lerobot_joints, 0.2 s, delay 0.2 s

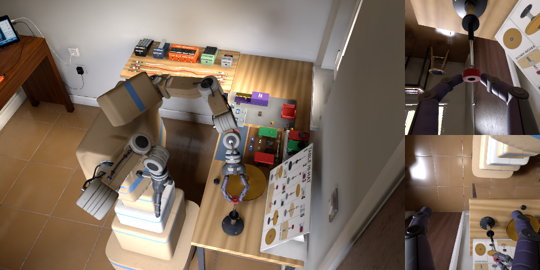R joints 158 37 -102 125 -84 59 86, 247 -245 333, 0 0 -100, 0 100 0, 126, tips 0 -74 146, 0 74 147. L joints 111 -5 -100 64 -43 18 13, 497 -133 238, 23 -63 -74, 94 34 0, 25, tips 0 20 146, 0 -22 147. Torso joints 434. Base. Camera 572 -845 1467, -18 62 -76, 97 25 -2
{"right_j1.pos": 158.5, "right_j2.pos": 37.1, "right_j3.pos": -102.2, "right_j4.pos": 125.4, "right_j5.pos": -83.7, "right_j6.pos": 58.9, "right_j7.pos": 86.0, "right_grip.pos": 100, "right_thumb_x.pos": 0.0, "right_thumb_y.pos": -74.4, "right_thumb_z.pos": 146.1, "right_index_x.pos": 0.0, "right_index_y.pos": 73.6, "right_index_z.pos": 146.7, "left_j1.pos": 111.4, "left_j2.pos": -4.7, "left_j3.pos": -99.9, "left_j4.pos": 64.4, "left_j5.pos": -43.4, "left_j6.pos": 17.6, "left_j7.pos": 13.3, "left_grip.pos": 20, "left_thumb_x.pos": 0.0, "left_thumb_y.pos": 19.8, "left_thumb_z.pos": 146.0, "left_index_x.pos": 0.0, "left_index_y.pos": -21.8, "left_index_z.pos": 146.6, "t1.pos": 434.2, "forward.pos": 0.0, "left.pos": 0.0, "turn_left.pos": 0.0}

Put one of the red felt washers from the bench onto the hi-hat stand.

{"right_j1.pos": 158.5, "right_j2.pos": 37.1, "right_j3.pos": -102.2, "right_j4.pos": 125.4, "right_j5.pos": -83.7, "right_j6.pos": 58.9, "right_j7.pos": 86.0, "right_grip.pos": 100, "right_thumb_x.pos": 0.0, "right_thumb_y.pos": -74.4, "right_thumb_z.pos": 146.1, "right_index_x.pos": 0.0, "right_index_y.pos": 73.6, "right_index_z.pos": 146.8, "left_j1.pos": 108.8, "left_j2.pos": -5.0, "left_j3.pos": -101.0, "left_j4.pos": 64.7, "left_j5.pos": -42.3, "left_j6.pos": 15.6, "left_j7.pos": 12.3, "left_grip.pos": 8, "left_thumb_x.pos": 0.0, "left_thumb_y.pos": 16.2, "left_thumb_z.pos": 144.9, "left_index_x.pos": 0.0, "left_index_y.pos": -16.6, "left_index_z.pos": 145.4, "t1.pos": 434.2, "forward.pos": 0.0, "left.pos": -0.1, "turn_left.pos": 0.0}
